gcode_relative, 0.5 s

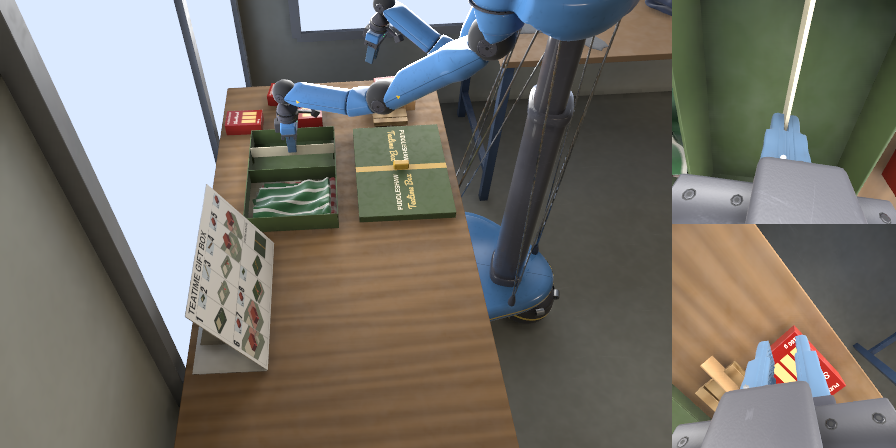R 495 -305 142, 20 -5 -98, -20 -98 0, 24. L 662 146 64, -1 0 -100, 26 -97 0, 2. Base. Camera 71 1575 1397, 20 -63 -75, -97 -26 -4

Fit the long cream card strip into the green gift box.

T2 G91 G1 X-0.1 Y-0.4 Z-2.4 A0.4 B0.3 C1.4 S0.0
